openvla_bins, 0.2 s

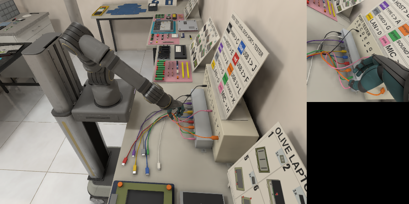R 100 65 840, 9 77 64, 86 -38 35, 19, tips 13 23 104, 20 55 105, 6 55 105. Base. Camera 776, -5 -74 -67

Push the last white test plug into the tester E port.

113 153 112 129 147 146 62 128 128 128 128 128 128 128 128 128 128 128 128
